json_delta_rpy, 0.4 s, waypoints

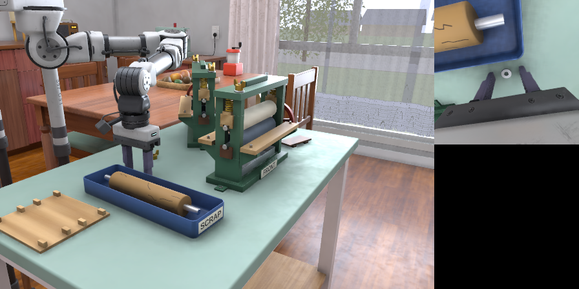R 566 -130 864, 0 0 -100, -96 29 0, 52. Base. Camera 965 -887 1229, -24 91 -33, 97 26 1

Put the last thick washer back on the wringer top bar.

{"arm": {"position": {"x": 0.5, "y": -0.1, "z": 0.1}, "grip": 0.11}}
